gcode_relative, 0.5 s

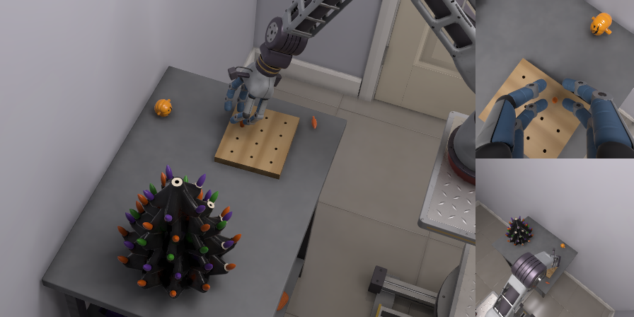R 874 58 73, 32 27 -91, 64 -77 0, 24, tips 18 -20 147, 18 20 147, -18 20 147, -18 -20 146. Camera 486 1271 1545, 18 -58 -79, -93 -35 4

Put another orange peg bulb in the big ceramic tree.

G91 G1 X-0.2 Y0.3 Z-22.9 A0.0 B0.0 C0.0 S24.3
